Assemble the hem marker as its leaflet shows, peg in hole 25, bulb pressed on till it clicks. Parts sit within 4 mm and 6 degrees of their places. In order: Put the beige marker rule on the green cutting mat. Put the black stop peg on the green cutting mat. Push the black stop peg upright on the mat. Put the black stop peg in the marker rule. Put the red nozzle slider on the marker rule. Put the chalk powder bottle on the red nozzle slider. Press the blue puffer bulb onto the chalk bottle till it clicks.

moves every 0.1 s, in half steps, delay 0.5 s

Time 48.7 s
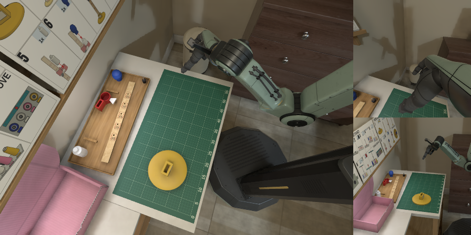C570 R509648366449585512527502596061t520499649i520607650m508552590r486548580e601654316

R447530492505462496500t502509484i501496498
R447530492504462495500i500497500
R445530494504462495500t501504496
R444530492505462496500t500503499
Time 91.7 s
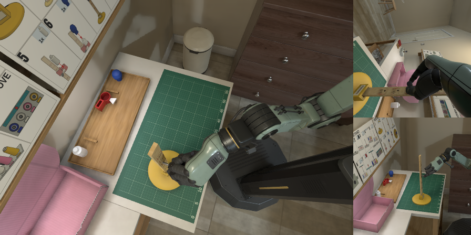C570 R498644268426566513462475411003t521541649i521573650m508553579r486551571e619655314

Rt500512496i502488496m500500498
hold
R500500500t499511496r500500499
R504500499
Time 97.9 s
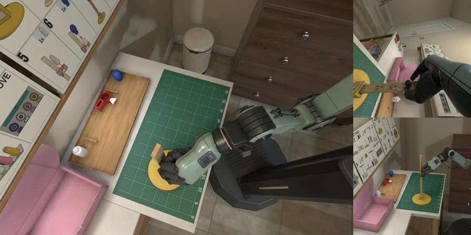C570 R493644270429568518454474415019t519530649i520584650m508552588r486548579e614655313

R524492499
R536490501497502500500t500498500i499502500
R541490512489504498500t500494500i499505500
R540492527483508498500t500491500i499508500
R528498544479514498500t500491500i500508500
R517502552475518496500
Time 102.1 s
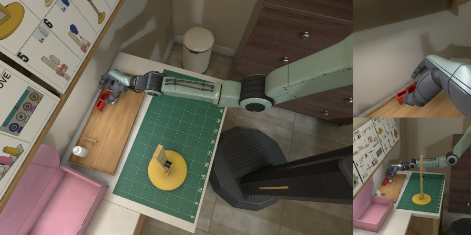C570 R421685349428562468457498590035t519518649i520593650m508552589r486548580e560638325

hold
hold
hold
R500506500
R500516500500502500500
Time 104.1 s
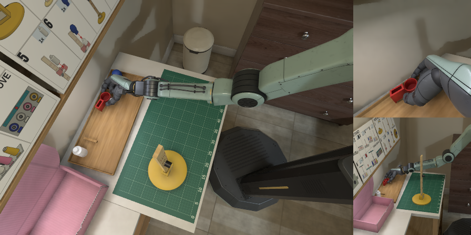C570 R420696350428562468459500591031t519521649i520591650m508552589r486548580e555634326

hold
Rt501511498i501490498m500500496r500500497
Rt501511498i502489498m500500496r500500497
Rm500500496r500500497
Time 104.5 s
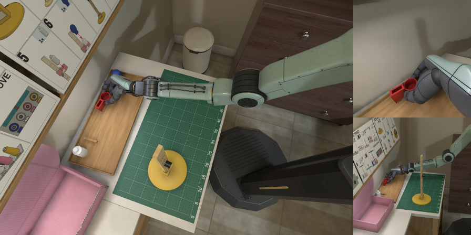C570 R420695350428562468459500591024t519526649i520586650m508552589r486548579e555634326

Ri501489498m500500496r500501497
Rm500500496r500501497
Rt501513498i501487498m500500497r500501497
R500496500t501517497i502484497m500501498r500501497
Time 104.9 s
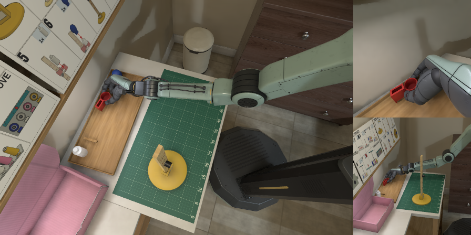C570 R420696350428562468459500591022t520527648i520585650m508552584r486548575e555634326

R503490500t501518496i502483496m500501498r500501498
R504478499t501519496i503482496m500502498r500502498
R508466497m500501499
R516450488
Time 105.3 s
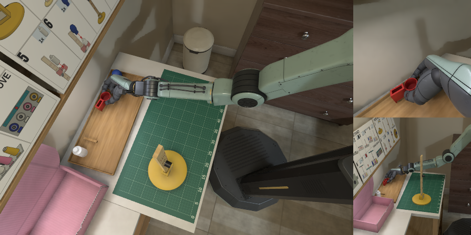C570 R420696350428562468459500591022t520527648i520585650m508552578r486549571e555634326

R524440479
R534436472
R541434464
R546432455
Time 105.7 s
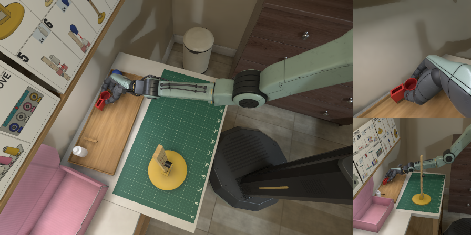C570 R421692350428562468459500591023t519528649i520585650m508554576r486551568e558637325

R553428448498502501500
R556426445
R558426444
R558426444
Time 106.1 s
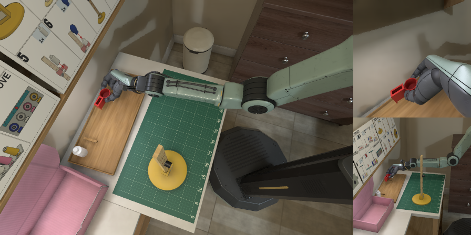C570 R427679345428562469460500591022t519528649i520585650m508554576r486552567e569643321

R556428445
R556426445
R558426444500500497500
R557426442
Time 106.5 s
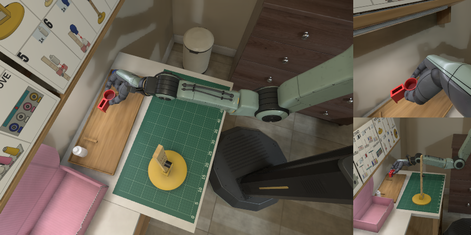C570 R439663334427562469461500592022t519528649i520585650m508554576r486552567e580649316

R555428444
R556426445
R556426445t503518496
R557426442
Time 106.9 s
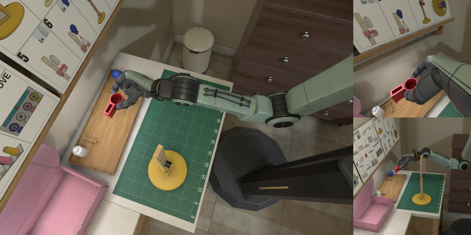C570 R452646322427562469461500592022t519528649i520585650m508554576r486552567e587651313

R557424442
R556424445
R556426445499500498500
R555426444
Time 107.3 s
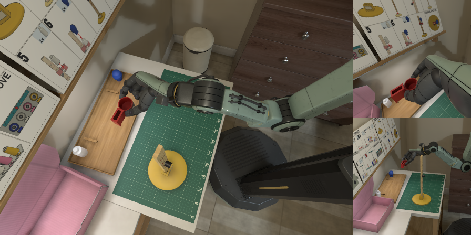C570 R465630310428562470461500592022t519528649i520585650m508554576r486552567e588651309

R555424444
R553432448
R547446452
R535464464
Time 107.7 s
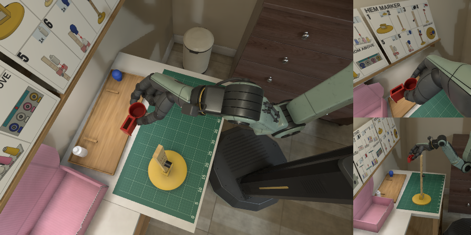C570 R478613298428562470461500592023t520528649i520585650m508554576r486552567e583649302

R522482476
R513496488
R504504495
hold
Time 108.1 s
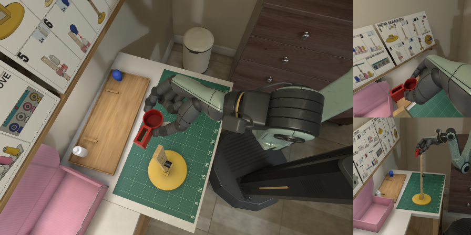C570 R491598286428562470461500592023t520528649i520585650m508554576r486552567e576644291

R500502500
hold
hold
hold
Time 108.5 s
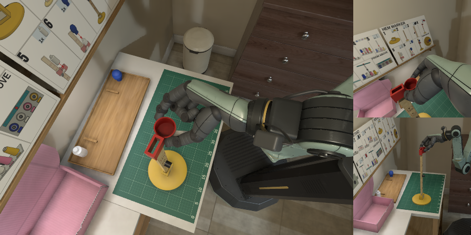C570 R496595281428563470461500592023t520528649i520585650m508554576r486552567e576644288

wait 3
R500502500501502502500
R500506500500502503500
R500508500
R501506502500500503500
R501508502
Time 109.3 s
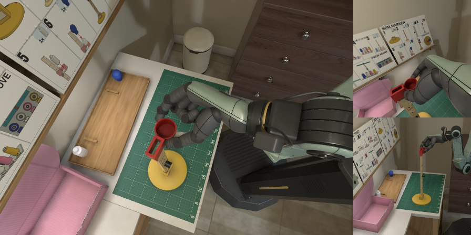C570 R496596281428563470461500592023t520528649i520585650m508554576r486552567e576644288

R500510500
R500512500
R500512500
R500510500
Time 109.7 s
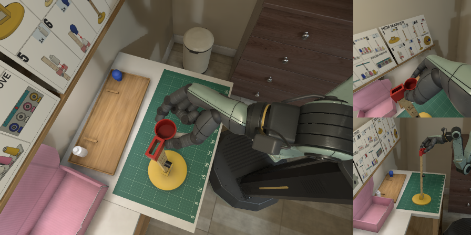C570 R495597281427561470462500592023t520528649i520585650m508554576r486552567e579645289

R502508499
hold
hold
hold
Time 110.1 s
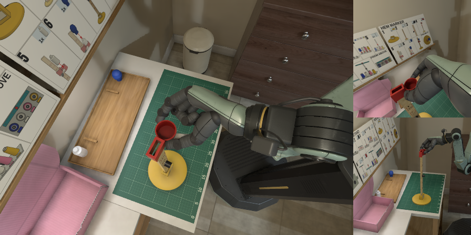C570 R495600281427561470462500592023t520528649i520585650m508554576r486552567e581646291

R498508501
R501518502
R501532502
R500546500
R500558500
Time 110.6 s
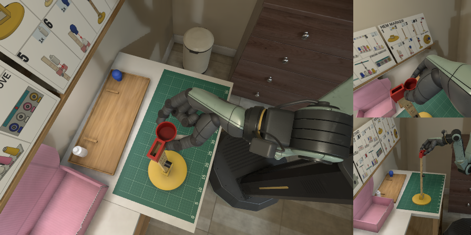C570 R496601281427561470462500592023t520528649i520585650m508554576r486552567e583647291

R501564502
R503568500
R502570499
R500570500
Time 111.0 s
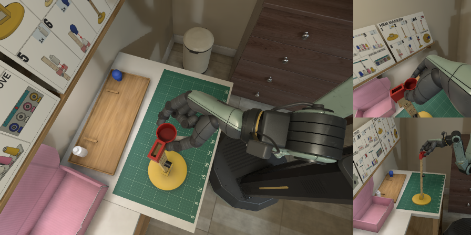C570 R495606281427561470462500592023t520528649i520585650m508554576r486552567e589650296

R501568502
R501558502
R500546500
R500530500
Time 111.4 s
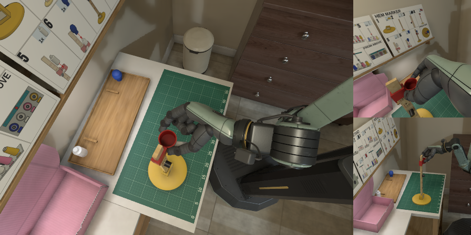C570 R495621281427561470462500592023t520528649i520585650m508554576r486552567e601653304

R500520500
R500510500
R501506502
hold
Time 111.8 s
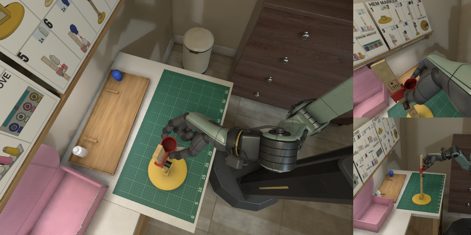C570 R495635281427561470462500593023t520528649i520585650m508554576r486552567e610655310

R500500500
hold
hold
Rt500514497i501486497
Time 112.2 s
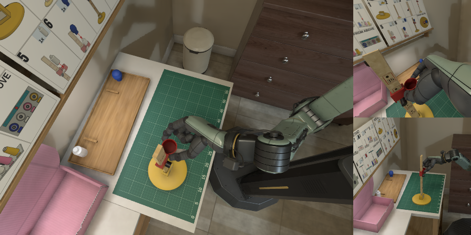C570 R495639281427561470462500592023t520528649i520585650m508554576r486552567e612655311

Rt500505499i500495499
Rt500499500i501500500
Ri500501500
Ri500501500
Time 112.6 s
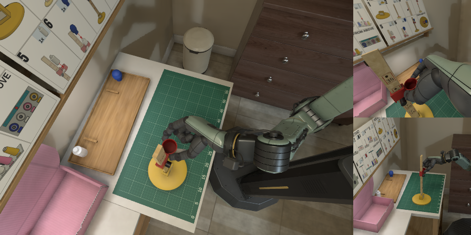C570 R495639281427561470462500592023t520528649i520585650m508554576r486552567e612655311

Rt500499500
Rt500497500i500502500
Rt500493500i500507500m500499504r500499503
Rm500499507r500497507
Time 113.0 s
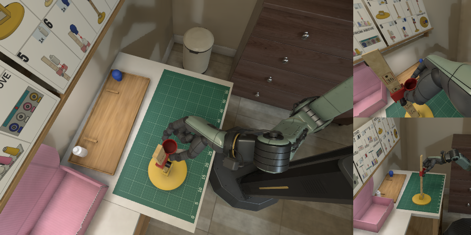C570 R495639281427561470462500592025t520526649i520586650m508554576r486552567e611655311

Ri500504500m500500507r500497508
Rm500500507r500498508
Rm500499506
Rm500499505r500500503
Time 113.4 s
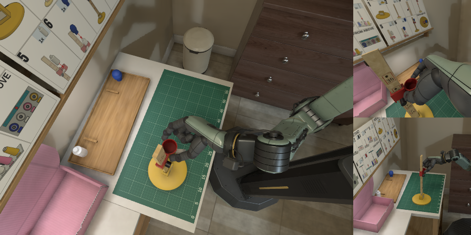C570 R495639281427561470462500592028t520524649i520588650m508554576r486552567e611655311

R504496502
R510490503r500500501
R518482507
R518474511498502501500
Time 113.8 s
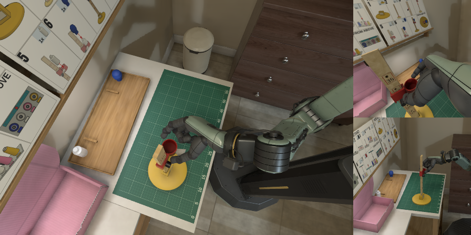C570 R495639281427561470462500592035t520519649i520594650m508553586r486548577e611655311

R509472518497504502500
R492474526494508502500t500502500i500498500
R466484531490510500500
R441496532486508498500t500508499i500492499m500500498r500500498
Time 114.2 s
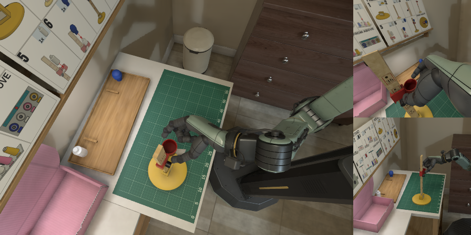C570 R497637282427561470462500593035t520518649i520594650m508552589r486548579e612655311

R422512529484504495500t500502500i500498500m500500501r500500501
R410522523484498492500t500505500i500495500m500501500r500501500
R405528516483488490500t500498500i500502500m500500501r500500501
R406532511484482489500
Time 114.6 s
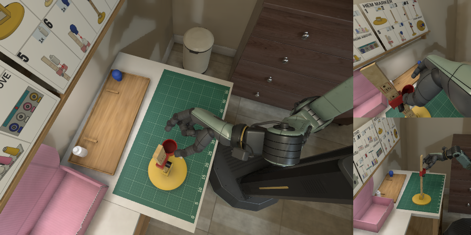C570 R497632287425559471466503594034t520519649i520593650m508552589r486548579e609655309

R404534509488480491500m500500501
R404536509491480494500
R406536508496482498500
R407536510501486502500
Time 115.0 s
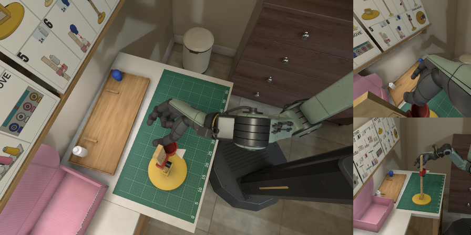C570 R479635292428559464467516593027t520524649i520588650m508553589r486549579e595653307

R407536510505488506500
R406536508508488507500
R406536505510488507500
R407538502513488510500
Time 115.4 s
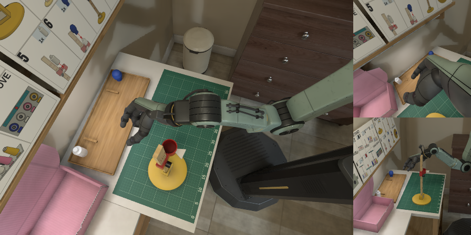C570 R458642293438559448454526585030t520522648i520590650m508552590r486548580e581649308

R410538500514488512500
R414536499515486514500
R425532496514486512500
R438528497513490510500
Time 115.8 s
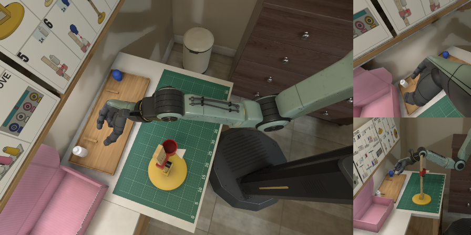C570 R437650294442559444445521581031t520522648i520590650m508552590r486548580e568643310

R456518498510492510500
R473512498
R488506497502498503500
hold
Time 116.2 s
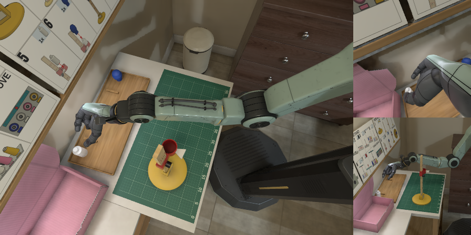C570 R417658294443560444435508575031t520522648i520590650m508552590r486548580e556636310

hold
hold
hold
hold
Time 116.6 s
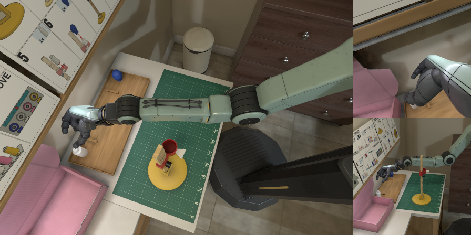C570 R408662294443560444431501572031t520522648i520590650m508552590r486548580e550631310

hold
R502502499
hold
R500500500
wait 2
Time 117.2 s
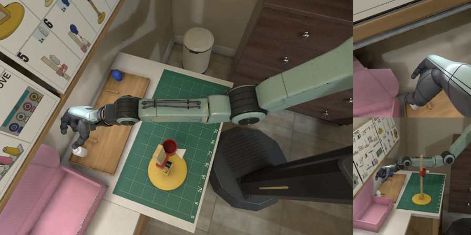C570 R408662294443560444430500572031t520522648i520590650m508552590r486548580e550631310

R500504500
R500514500e500514500
R500530500e500532500
R500544500e500542500
R500552500e500542500
R500548500e500540500
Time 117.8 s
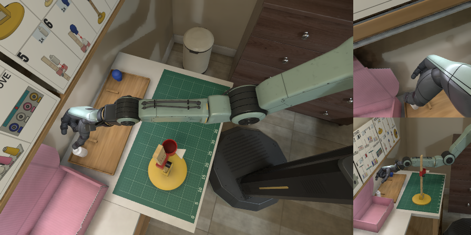C570 R408662294443560444430500572031t520522648i520590650m508552590r486548580e550631310

R500540500e500540500
R500536500e500540500
R500538500e500542500
R500532500e502544499
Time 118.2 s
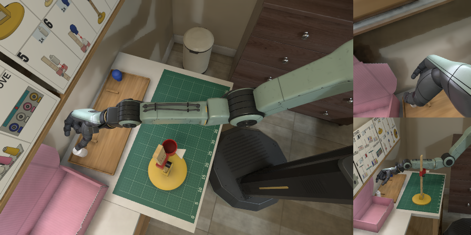C570 R408670294443560444430500572031t520522648i520590650m508552590r486548580e550639310

R500516500e502530499
hold
hold
R503502500
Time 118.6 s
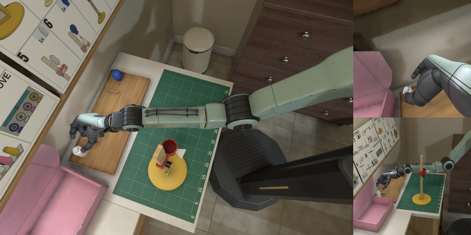C570 R408680294443560444430500572031t520522648i520590650m508552590r486548580e550648310

hold
hold
hold
hold
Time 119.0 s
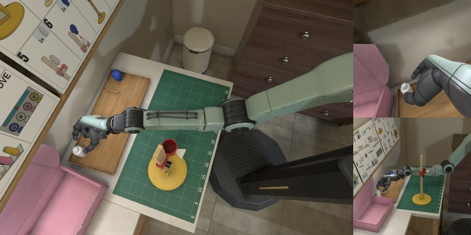C570 R408683294443560444430500572031t520522648i520590650m508552590r486548580e550652310

hold
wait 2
R496506495
R491512492
R485518486
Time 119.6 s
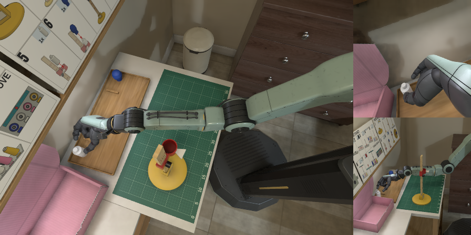C570 R408683294443560444430500572031t520522648i520590650m508552590r486548580e550652310

R481524482t500502500
R482524483t500501500
R486520488t500505500i500496500m500500499r500500499
R491510492t500501500i499500500m499500500r500501500
R496504495m499500500r500500501
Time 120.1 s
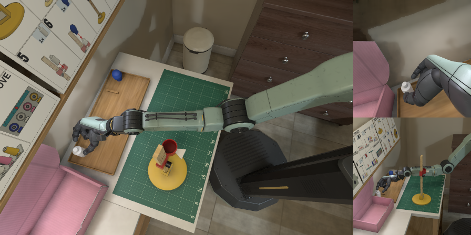C570 R406686292443560444430500572031t520522648i520590650m508552590r486548580e548650309

R499502498t500505500i501495500m500500499r500500499
Rt499500500i500499500m501500500r500499500
Rt500502500i500498500r500500499
Rm500500501r500500501
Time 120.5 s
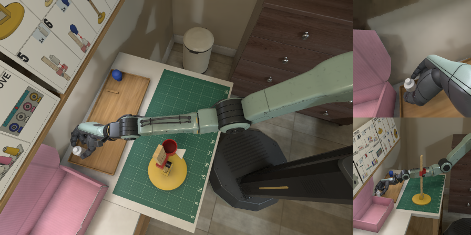C570 R403690289443560444430500572026t520525648i520589650m508552589r486548579e544646308

Rt500504500i500495500
Rt500507500i501492500
Rt500509500i501490500
Rt500502500i500499500r500500499
Rt500506498i500495498m500500497r500500497
Rt501511497i501489497m500500496r500500496
